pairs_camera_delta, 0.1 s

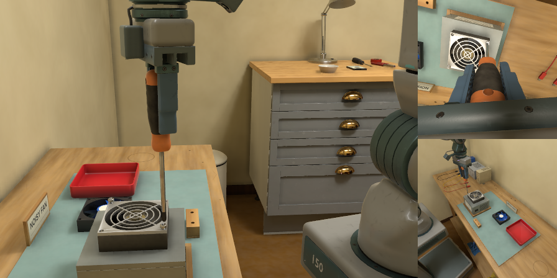R -57 -24 506, -1 95 30, 38 28 -88, 32. Camera 408, 0 -95 -30

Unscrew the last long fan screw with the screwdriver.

position x=+1 y=+0 z=-2 rotation rx=+0.1 ry=+27.5 rz=+9.0 grip=-10
